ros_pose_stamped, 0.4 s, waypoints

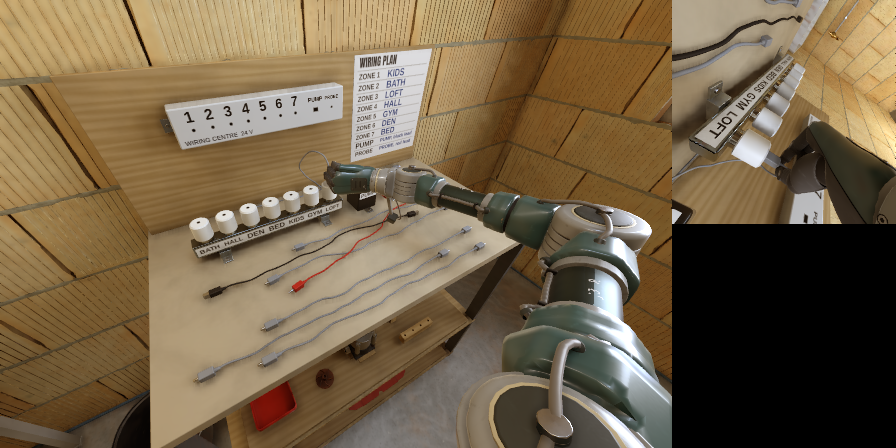R 654 -374 144, 99 -5 -10, 5 100 1, 0, tips 13 41 124, 16 57 127, 7 44 66, -10 41 59, -21 40 53. Base. Head -33 41. Camera 120 -48 498, 64 -41 -65, -54 -84 0
pose: {position: {x: 0.6535, y: -0.3743, z: 0.1439}, orientation: {x: 0.023, y: 0.743, z: -0.015, w: 0.669}}
gripper: {position: 0.0000}
thumb: {thumb_x: 0.0135, thumb_y: 0.0413, thumb_z: 0.1236}
index: {index_x: 0.0157, index_y: 0.0570, index_z: 0.1270}
middle: {middle_x: 0.0066, middle_y: 0.0436, middle_z: 0.0656}
ring: {ring_x: -0.0098, ring_y: 0.0405, ring_z: 0.0586}
little: {little_x: -0.0214, little_y: 0.0403, little_z: 0.0531}
base: {forward: 0.0000, left: 0.0000, turn_left: 0.000}
head: {pan: -0.574, tilt: 0.710}

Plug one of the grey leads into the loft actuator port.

pose: {position: {x: 0.6510, y: -0.3799, z: 0.1312}, orientation: {x: 0.022, y: 0.749, z: -0.022, w: 0.662}}
gripper: {position: 0.0005}
thumb: {thumb_x: 0.0166, thumb_y: 0.0573, thumb_z: 0.1172}
index: {index_x: 0.0199, index_y: 0.0330, index_z: 0.1176}
middle: {middle_x: 0.0067, middle_y: 0.0446, middle_z: 0.0627}
ring: {ring_x: -0.0097, ring_y: 0.0421, ring_z: 0.0564}
little: {little_x: -0.0216, little_y: 0.0420, little_z: 0.0508}
head: {pan: -0.572, tilt: 0.710}
